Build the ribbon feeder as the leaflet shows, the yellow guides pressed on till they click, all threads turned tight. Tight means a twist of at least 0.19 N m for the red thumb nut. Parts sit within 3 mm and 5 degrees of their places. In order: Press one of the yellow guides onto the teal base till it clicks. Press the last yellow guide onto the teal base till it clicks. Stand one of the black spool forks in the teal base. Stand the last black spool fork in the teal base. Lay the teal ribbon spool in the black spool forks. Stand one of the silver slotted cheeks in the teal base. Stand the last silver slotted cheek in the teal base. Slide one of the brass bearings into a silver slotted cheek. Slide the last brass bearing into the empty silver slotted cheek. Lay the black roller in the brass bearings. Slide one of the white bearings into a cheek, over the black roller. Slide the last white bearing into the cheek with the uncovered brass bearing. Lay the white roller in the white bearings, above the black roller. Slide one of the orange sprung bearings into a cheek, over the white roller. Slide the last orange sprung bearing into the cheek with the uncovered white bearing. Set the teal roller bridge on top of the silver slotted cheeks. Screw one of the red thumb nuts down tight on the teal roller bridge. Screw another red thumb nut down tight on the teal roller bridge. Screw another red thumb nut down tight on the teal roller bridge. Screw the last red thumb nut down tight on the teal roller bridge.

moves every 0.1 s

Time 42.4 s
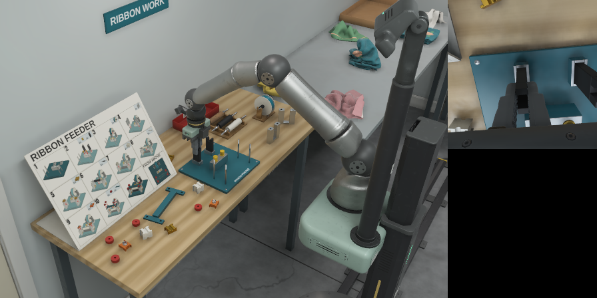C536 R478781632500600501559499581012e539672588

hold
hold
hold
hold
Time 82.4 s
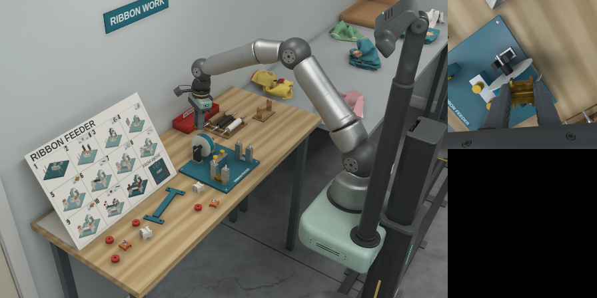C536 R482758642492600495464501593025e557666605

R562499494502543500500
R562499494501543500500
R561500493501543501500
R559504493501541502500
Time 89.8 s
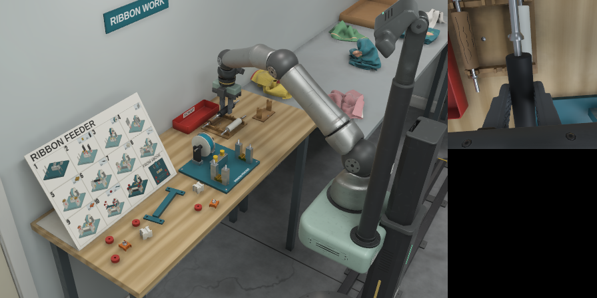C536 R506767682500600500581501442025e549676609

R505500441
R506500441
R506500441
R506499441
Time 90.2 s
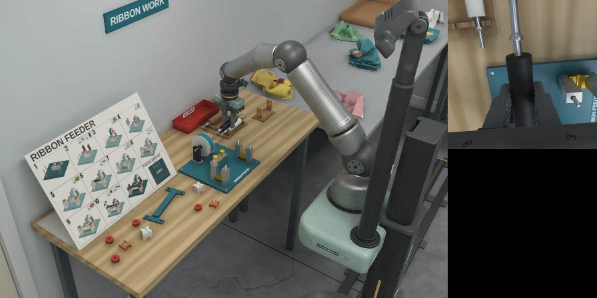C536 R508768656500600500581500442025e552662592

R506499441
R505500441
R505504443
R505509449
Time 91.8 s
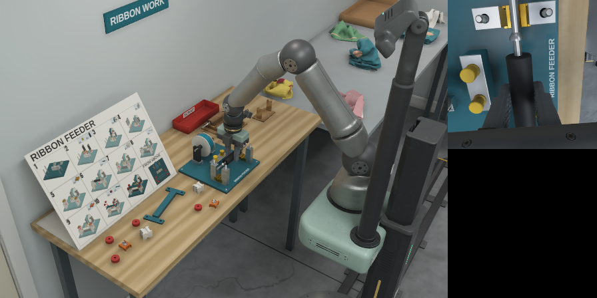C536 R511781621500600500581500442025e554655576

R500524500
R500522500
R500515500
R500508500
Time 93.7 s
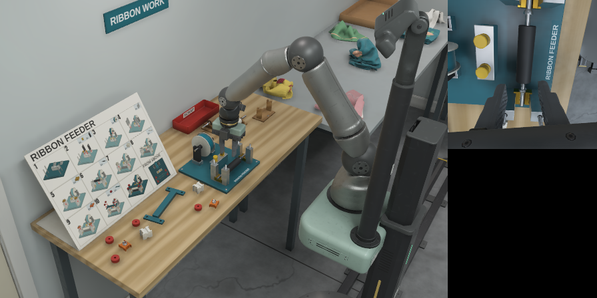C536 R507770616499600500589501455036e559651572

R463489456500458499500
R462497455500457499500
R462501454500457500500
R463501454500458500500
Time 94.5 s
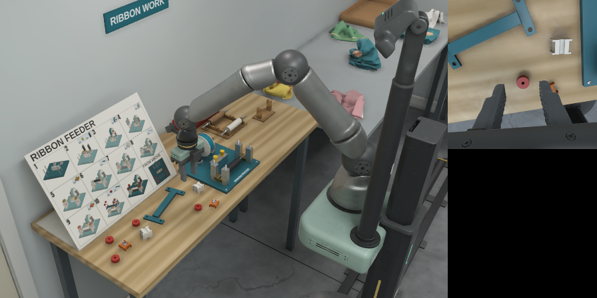C536 R471766574500600500560500580039e547659565

R462500454500458500500
R462501454500457500500
R463501455499457500500
R464503456499458500500
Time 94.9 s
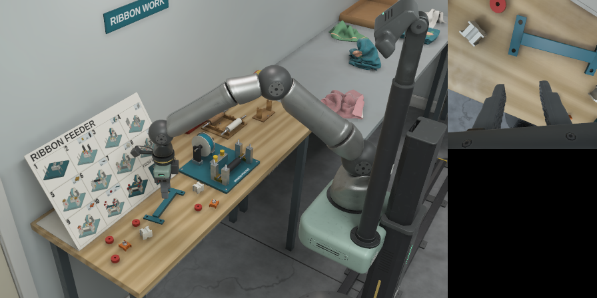C536 R454766554501600500497500600039e535670562

R466512460500462501500
R471522466500468501500
R480530476500478501500
R489535487500487501500
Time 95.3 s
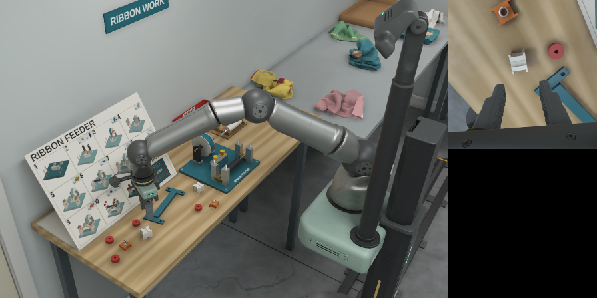C536 R441773540501600500453500588039e524686557

R495533494500494500500
R498527498500498500500
R500515500
R501505501
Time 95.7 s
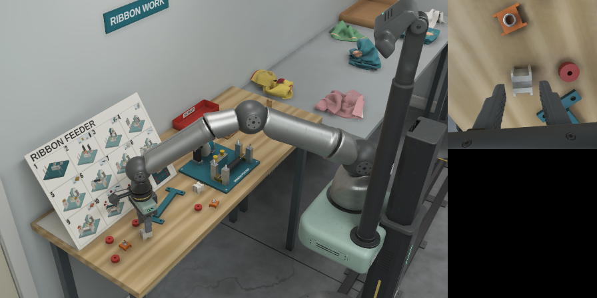C536 R439786538500600500446500584039e521693556

hold
R500500500
R500502500
R500512500
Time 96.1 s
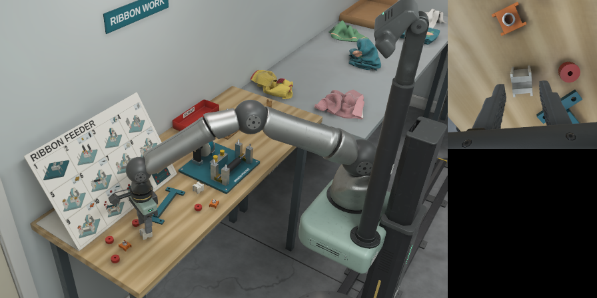C536 R439788538500600500446500584039e521693556

R500521499
R500516499
hold
hold
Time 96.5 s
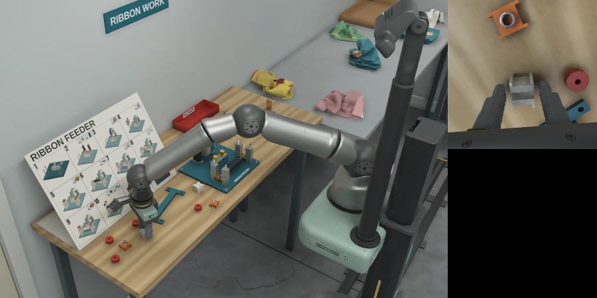C536 R439793538500600500446500584039e519696556

R500500500500500500492
R500500500
hold
hold
R500500500500500500489
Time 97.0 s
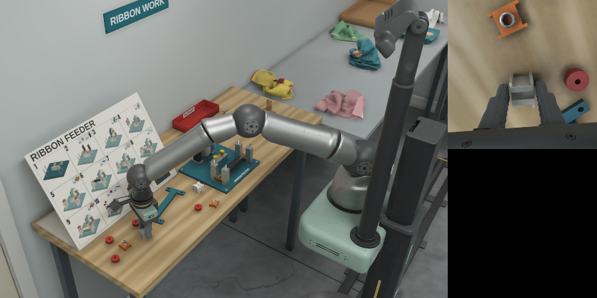C536 R439793538500600500446500584031e519696556

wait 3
R500500500500500500494
hold
hold
R500485500
R500469501
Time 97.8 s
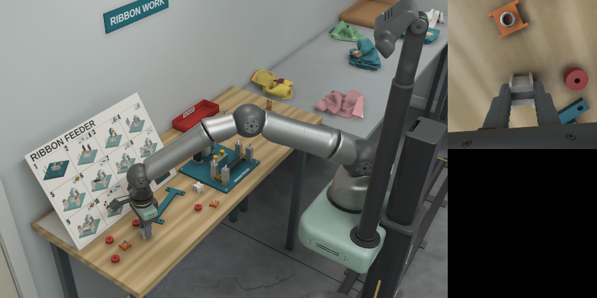C536 R439791538500600500446500584025e520695556

R501453501
R503445503500501500500
R512445514500507500500
R522454525500513500500
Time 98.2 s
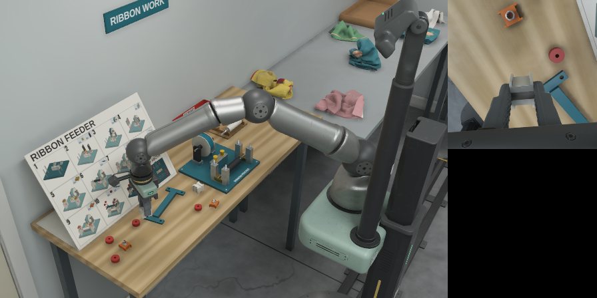C536 R442768541500600500450499587025e527682558

R531471536500518499500
R537487544500522499500
R540496547499523500500
R541499547500524500500
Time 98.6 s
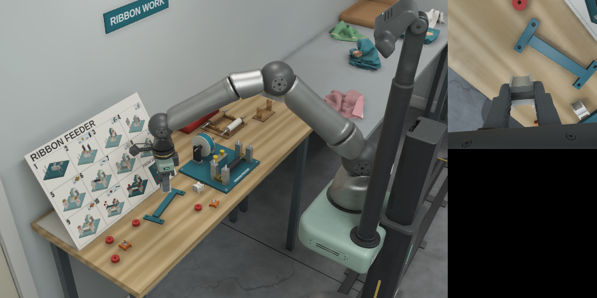C536 R458760559499600500479500598025e541664565

R540500547500524499500
R540500547500524499500
R540500547500523500500
R540500546500523500500
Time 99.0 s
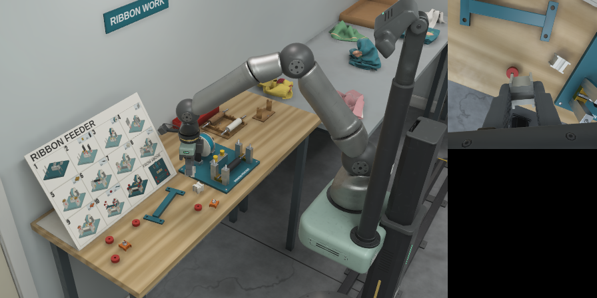C536 R477760579499600500517500599025e554654571

R540500547500524499500
R539501546500523499500
R536508541500521500500
R530516535501518500500
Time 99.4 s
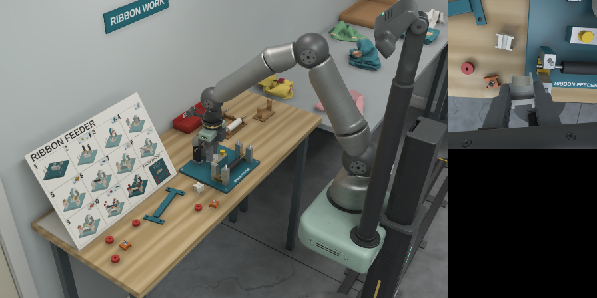C536 R494762599499600500550501587025e563649575

R518523521500511499500
R507525508
R501517502
R500505500501500500500
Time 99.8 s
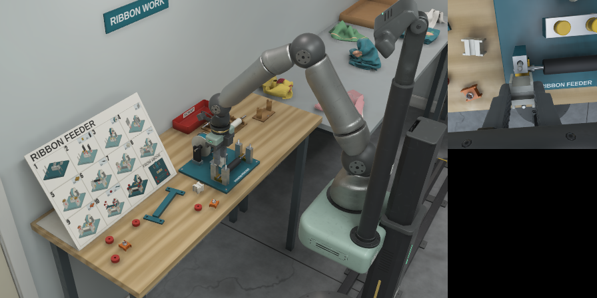C536 R499771605500600499558500581025e561651578

hold
hold
R499502500
R499504499500499500500
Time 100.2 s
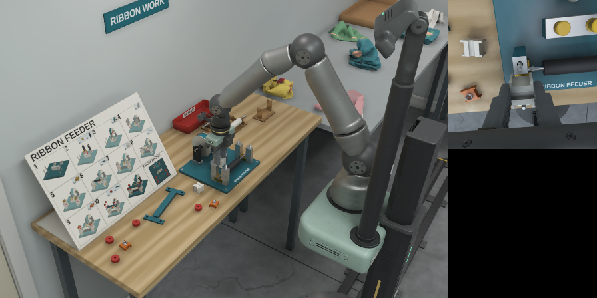C536 R499771605500600500558500581025e560651578

R500506499
R501508500
R500514500
R500520500
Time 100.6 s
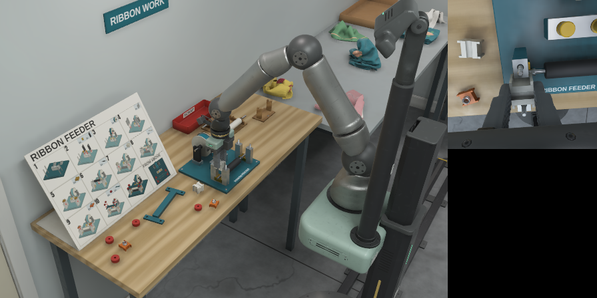C536 R499775604500600500558500582025e558653579

R500522500
R500520500
R500514500
R500508500
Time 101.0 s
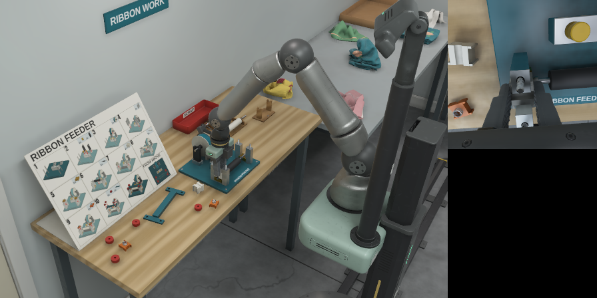C536 R499783604501600500558500582025e554657581

R500503500
hold
hold
R500500500500500500511
hold
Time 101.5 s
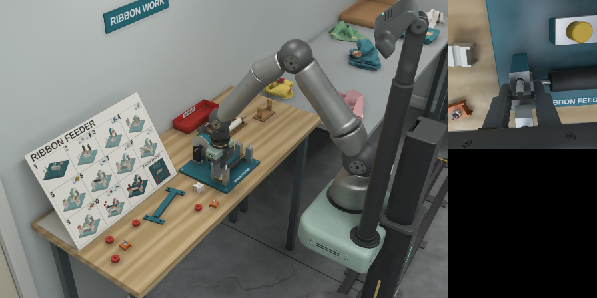C536 R499785604500600500558500582030e553657581

hold
hold
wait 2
R499484500
R499467500500499500500
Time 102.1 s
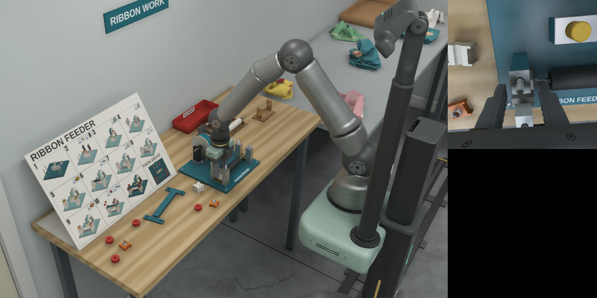C536 R499782604500600500558500582036e555656580

R497458498500491500500
R492460495500482500500
R486475493500470500500
R481492491500460500503
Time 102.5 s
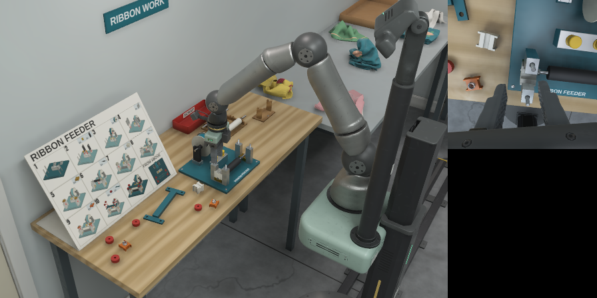C536 R496766602500600501533500595036e562651578

R478502490500456499500
R478506489500454500500
R479511489499454500500
R479518489500456500500
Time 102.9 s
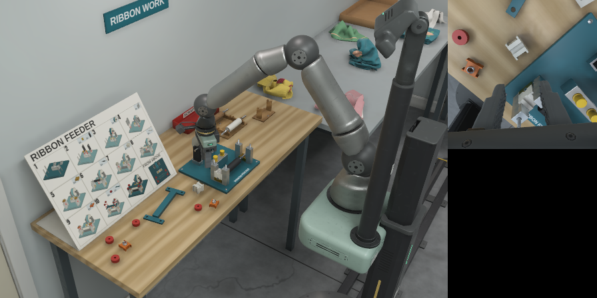C536 R487768598500600500472500596039e557655583

R482528491500463500500
R487535493500473500500
R493535497500485501500
R498529498500494501500
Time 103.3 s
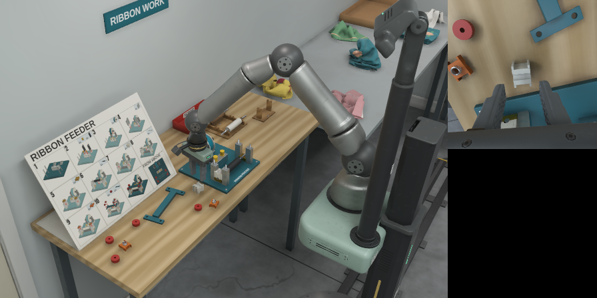C536 R480782595500600500428500570039e548664588

R500516500
R500505500
hold
hold
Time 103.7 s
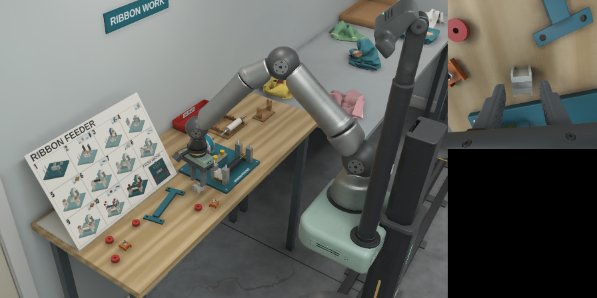C536 R480787595500600500427500569039e546666589

R500512500
R500522499500500500492
R500517499
R500505500
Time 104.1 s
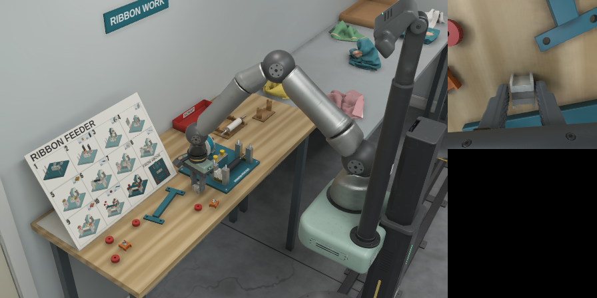C536 R480793595500600500427500569031e543669589

hold
R500500500500500500489
R500500500
hold
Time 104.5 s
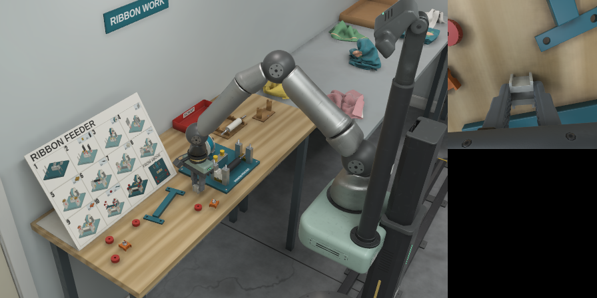C536 R480793595500600500427500569025e543669589

hold
R500500500500500500494
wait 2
R500484500
R500467500
R501451500
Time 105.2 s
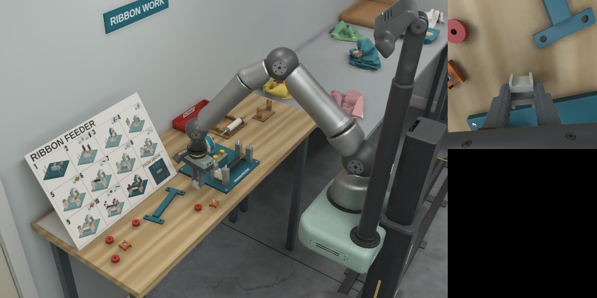C536 R480786595500600500427500569025e546666588

R502442503500502500500
R511442512500511500500
R522450522499521499500
R533468533499532499500
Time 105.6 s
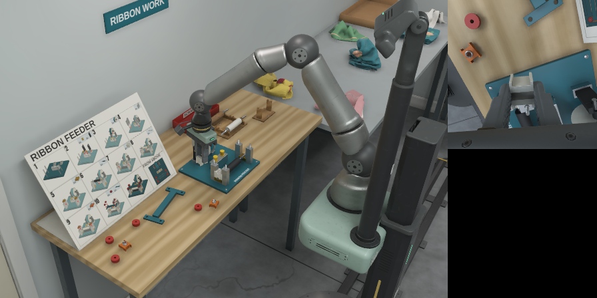C536 R485761600500600500440500580025e560654585

R540485542500540500500
R544496545500543500500
R545500546500544500500
R545501546500544499500
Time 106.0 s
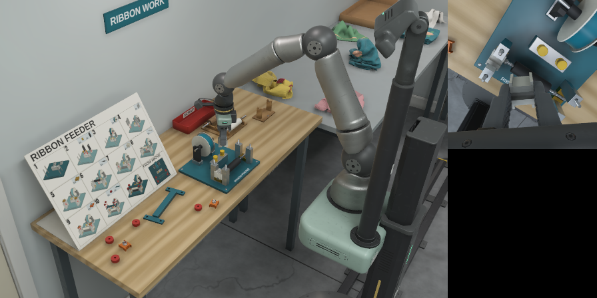C536 R502757616499600500492500600025e571648585

R543502545500542499500
R536512538500536500500
R528524529500528500500
R515529517501516500500
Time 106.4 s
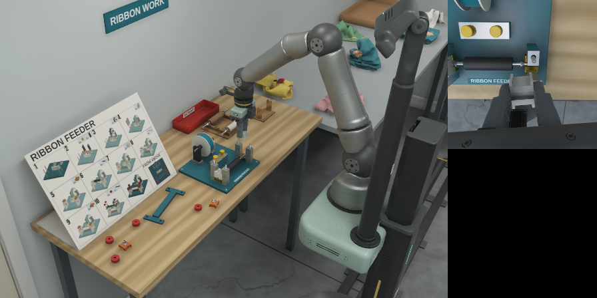C536 R521763635500600499554501584025e574648589

R506528506
R501517501500501500500
hold
hold
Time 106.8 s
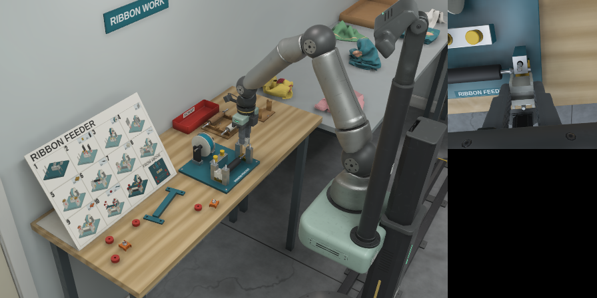C536 R523771637500600500559500581025e571650592

hold
hold
hold
R500502500
R500504500
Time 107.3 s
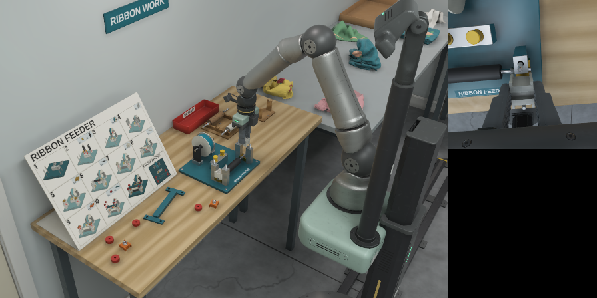C536 R523771637500600500559500581025e571650592

R500506500
R500508500
R500514500
R500520500
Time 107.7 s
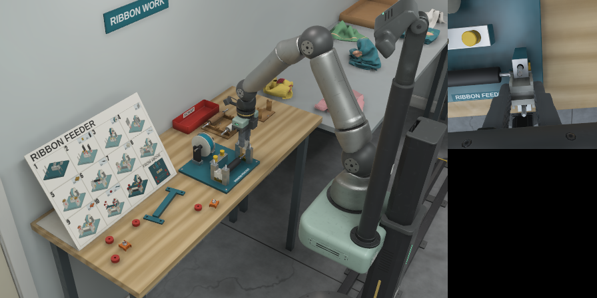C536 R523775637500600500558500581025e569652594

R500522500
R500521500
R500514500
R500507500
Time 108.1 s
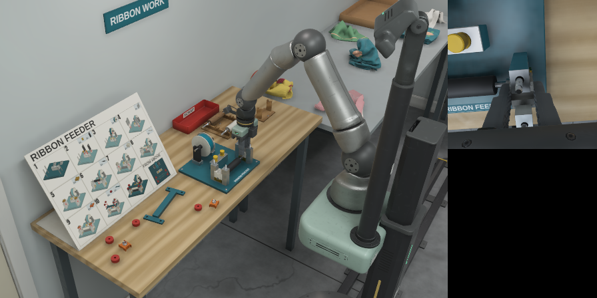C536 R523784637500600500558500581025e565656597

R500503500
hold
hold
hold
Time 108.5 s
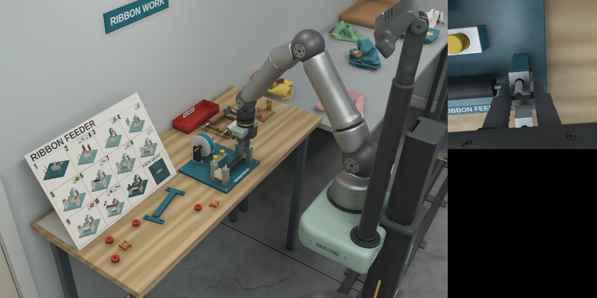C536 R523784637500600500558500581025e565656598

R500500500500500500511
hold
hold
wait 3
R500485500
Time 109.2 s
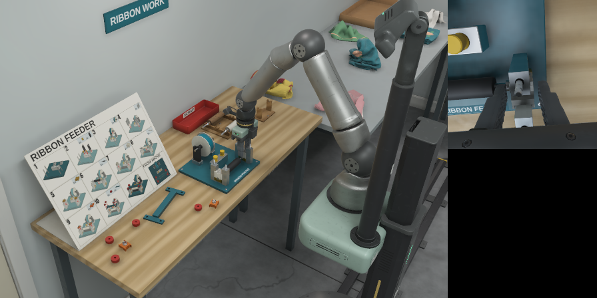C536 R523785637500600500558500581036e565656598

R500468501500501500500
R499454505500505500500
R497451513500510500500
R495472532500524500500
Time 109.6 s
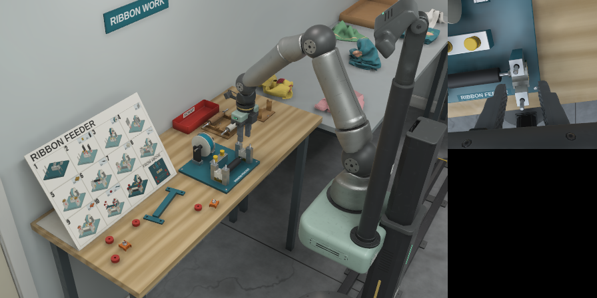C536 R522766640500600500565500576036e572650591

R493498549500538500500
R490515557499543500500
R491519556500543500500
R491520557500544500500
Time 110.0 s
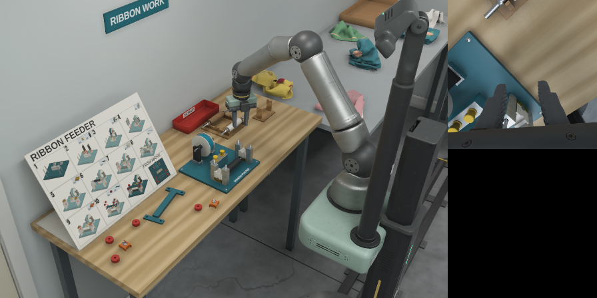C536 R519769663500600499597500524036e562660602

R490520557500544500500
R491520557501544500500
R492520554501542500500
R494522542501532500500
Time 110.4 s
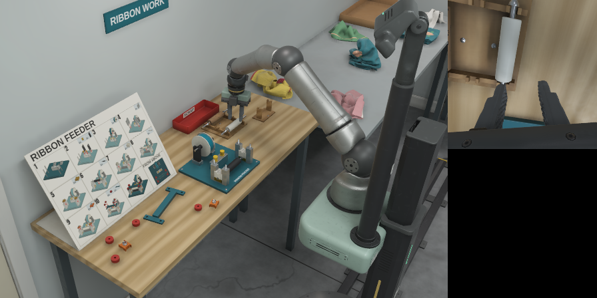C536 R515778688500600499591500458036e553679616

R496522527501520500500
R498513512501510500500
R500504504
hold
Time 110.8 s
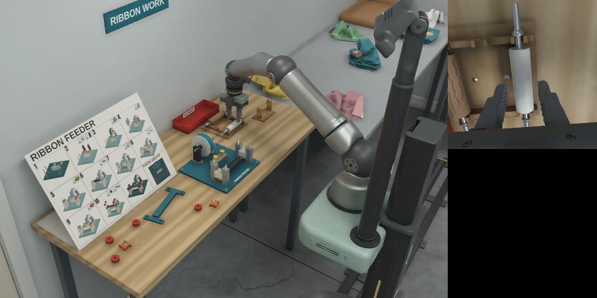C536 R515783695501600500581500442036e550688621

hold
R500509500
R500518500
R500521500
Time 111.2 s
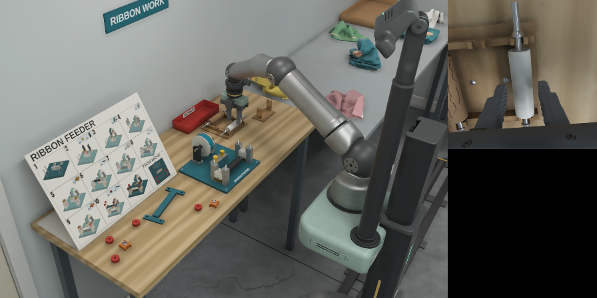C536 R514787695500600500581500442036e550690621

R500519500
R500511500
hold
hold
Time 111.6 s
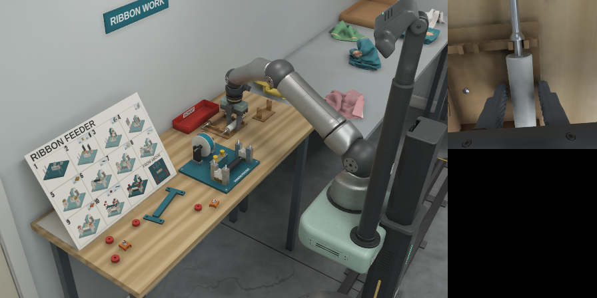C536 R515792695500600500581500442036e549692622

R500500500500500500495
hold
hold
hold
